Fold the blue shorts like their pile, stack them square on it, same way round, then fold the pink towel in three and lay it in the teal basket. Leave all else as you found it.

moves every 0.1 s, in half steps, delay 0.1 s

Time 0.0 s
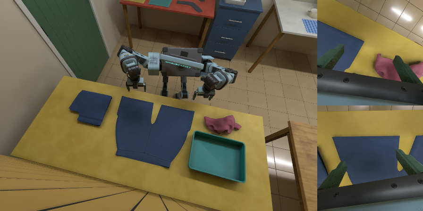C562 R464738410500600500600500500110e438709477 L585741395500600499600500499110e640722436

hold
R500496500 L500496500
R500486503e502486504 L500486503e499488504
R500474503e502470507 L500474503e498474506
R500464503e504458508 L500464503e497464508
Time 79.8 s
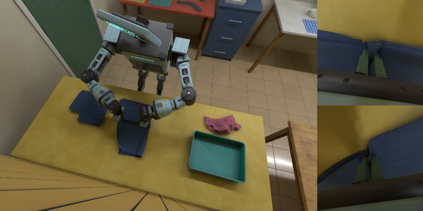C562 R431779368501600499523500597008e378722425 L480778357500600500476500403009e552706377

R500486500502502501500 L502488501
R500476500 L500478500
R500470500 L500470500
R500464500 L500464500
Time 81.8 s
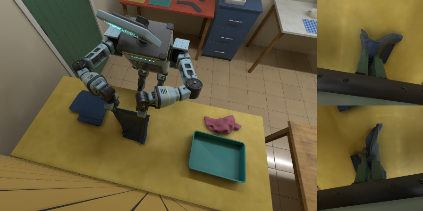C562 R430727366499600498524502597008e377689420 L480727354499600497477497403009e553680379

R495446486e509452502 L498448489496500499500
R495448486496500502500e508458503 L497448488494500501500
R497452488496500502500e509468502 L497452488
R497458488496500502500 L498460486497500500500
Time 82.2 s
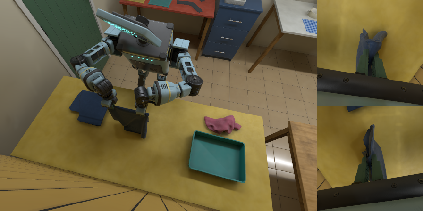C562 R429718364498600495524505597008e379681421 L479717352499600494477494403009e551675379

R498456486 L496458485496500502500
R498466489497500500500e509472502 L498468489497500500500e495492504
R497470490497500500500e507464508 L497468490497500500500e495480506
R496472492497500500500e506472505 L498472493497500500500
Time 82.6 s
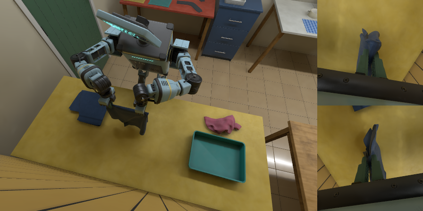C562 R429709361498600493524508597008e382674421 L479709349498600492477492403009e550672380

R498476493497500500500e506484502 L498476493497500500500
R499484494 L500486493497500500500
R499486494499500502500 L500488493
R500488497 L500488497
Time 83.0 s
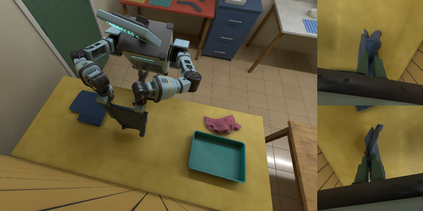C562 R428704359497600491523509597008e383671421 L478704347498599490477490403009e549669381

R498492499 L498492499
L500496500
hold
hold
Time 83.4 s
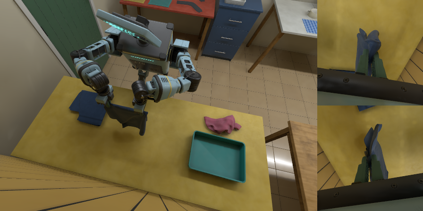C562 R428703359497600491523509597008e384671421 L478703347498599490477490403009e548669381

hold
hold
hold
hold
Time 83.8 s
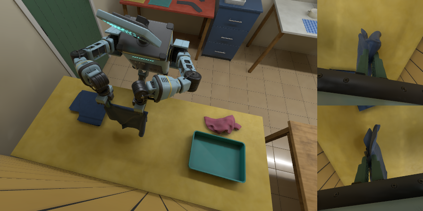C562 R428703359497600491523509597008e383671421 L478703347498599490477490403009e548669381

hold
B500498500
B500496500
B499493500
